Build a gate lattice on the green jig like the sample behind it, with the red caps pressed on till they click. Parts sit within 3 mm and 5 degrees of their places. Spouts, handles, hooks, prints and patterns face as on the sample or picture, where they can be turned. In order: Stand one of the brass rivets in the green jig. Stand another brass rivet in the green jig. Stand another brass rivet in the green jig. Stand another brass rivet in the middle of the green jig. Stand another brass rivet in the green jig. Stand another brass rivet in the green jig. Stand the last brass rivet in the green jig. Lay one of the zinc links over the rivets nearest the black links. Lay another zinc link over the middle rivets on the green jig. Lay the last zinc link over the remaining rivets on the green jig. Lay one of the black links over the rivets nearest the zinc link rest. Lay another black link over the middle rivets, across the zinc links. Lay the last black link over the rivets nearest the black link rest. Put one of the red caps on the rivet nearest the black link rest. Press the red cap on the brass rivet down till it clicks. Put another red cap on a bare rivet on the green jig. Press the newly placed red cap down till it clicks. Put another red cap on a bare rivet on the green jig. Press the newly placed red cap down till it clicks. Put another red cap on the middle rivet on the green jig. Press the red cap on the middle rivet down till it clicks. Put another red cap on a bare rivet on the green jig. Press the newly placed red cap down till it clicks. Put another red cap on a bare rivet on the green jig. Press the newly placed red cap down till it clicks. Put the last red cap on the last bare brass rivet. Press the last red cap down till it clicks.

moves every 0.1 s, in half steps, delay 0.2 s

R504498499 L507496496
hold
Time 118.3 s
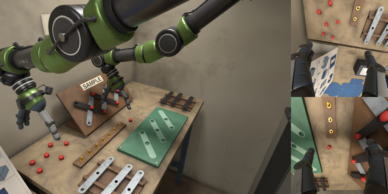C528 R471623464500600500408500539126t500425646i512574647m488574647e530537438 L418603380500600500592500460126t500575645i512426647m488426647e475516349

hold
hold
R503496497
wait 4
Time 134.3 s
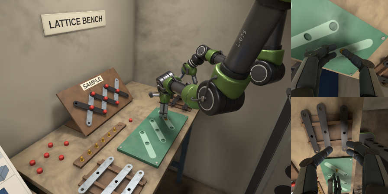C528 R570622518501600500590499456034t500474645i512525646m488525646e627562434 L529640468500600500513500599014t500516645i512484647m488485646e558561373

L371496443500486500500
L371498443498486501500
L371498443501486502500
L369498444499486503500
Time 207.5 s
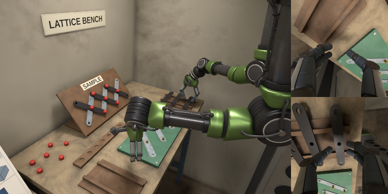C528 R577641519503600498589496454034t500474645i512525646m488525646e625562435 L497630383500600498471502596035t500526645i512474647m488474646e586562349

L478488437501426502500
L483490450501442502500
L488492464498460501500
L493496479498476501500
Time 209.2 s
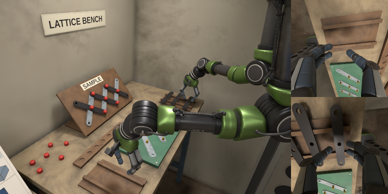C528 R577641519503600498589496454034t500474645i512525646m488525646e624562435 L491628368501600499423501564035t500526645i512474647m488474646e590561351

R502510499
R502522499
R502532499
R502534499
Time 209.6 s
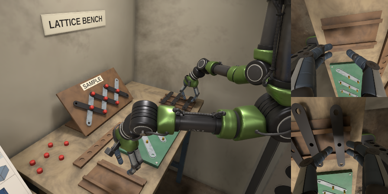C528 R577642519503600498589496454034t500474645i512525646m488525646e624563436 L491628368501600499423501564035t500526645i512474647m488474646e590561351

R500528500t500503500i500496500m500496500
R500518500t500504500i500495500m500495500
Rt500504500
R502504499t500504500i500495500m500495500
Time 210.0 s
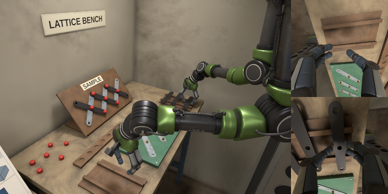C528 R577647519503600498589496454029t500476645i512522647m488522647e624563437 L491628369501600499423501564035t500526645i512474647m488474646e590561351

Rt500504500i500495500m500495500
Rt500502500i500499500m500499500
R502500499t500505498i500497498m500497498
R502494499t500508497i500495498m500495498
R502488499t500508497i500494498m500494498
R498474496500498500500i500493498m500493498
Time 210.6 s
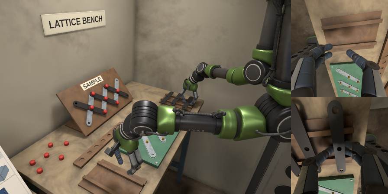C528 R577647519503600498589496454024t500479645i512520646m488520646e624563437 L491628368501600499423501564035t500526645i512474647m488474646e590561351

R495462491501494502500
R483456473501482502500
R470458452500468500500
R451468424500448500500
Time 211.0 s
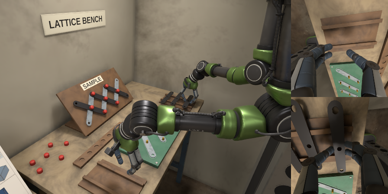C528 R576643518503600499590497456024t500479645i512520646m488520646e625562435 L491628369501600499423501564035t500526645i512474647m488474646e590561351

R436480403500432500500
R425490386500422500500
R420496377500416500500
R415496373498412501500
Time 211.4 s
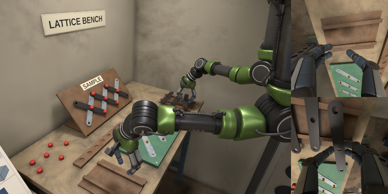C528 R568639505504600500599496486024t500479645i512520646m488520646e630562433 L491628368501600499423501564035t500526645i512474647m488474646e590561351

R414498371498410501500
R414498371498410501500
R414500371498410501500
R414498371496410502500
